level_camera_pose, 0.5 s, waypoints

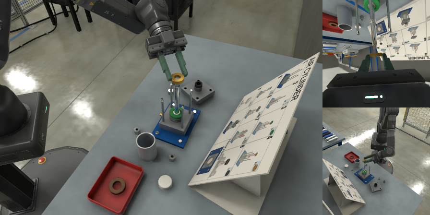R 25 433 498, 30 46 -84, 94 0 34, 36. Base. Camera 660, -3 76 65, 100 4 0
R506608375530546416594500534036 B500500500

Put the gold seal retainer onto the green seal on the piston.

R506629375530546416594500534026
